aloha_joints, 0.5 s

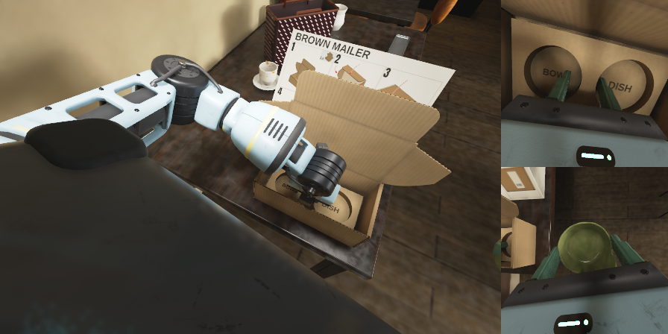R joints 111 75 -91 124 -118 56 39, 514 -319 180, 53 17 -83, 31 -95 1, 92. L joints 103 21 -104 101 -126 76 94, 491 62 21, 28 5 -96, 10 -100 -2, 50. Torso joints 376. Base. Head 35 57. Camera 182 41 565, 45 31 -84, 58 -82 0
[1.804, 0.359, -1.810, 1.758, -2.193, 1.330, 1.645, 0.46, 1.936, 1.313, -1.590, 2.169, -2.060, 0.974, 0.675, 0.84, 0.376, 0.000, 0.000, 0.000, 0.614, 0.993]

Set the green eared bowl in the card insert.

[1.947, 0.396, -1.717, 1.878, -2.035, 1.455, 1.636, 0.46, 1.938, 1.095, -1.561, 2.233, -2.121, 1.162, 0.898, 0.75, 0.376, 0.000, 0.000, 0.000, 0.614, 0.993]
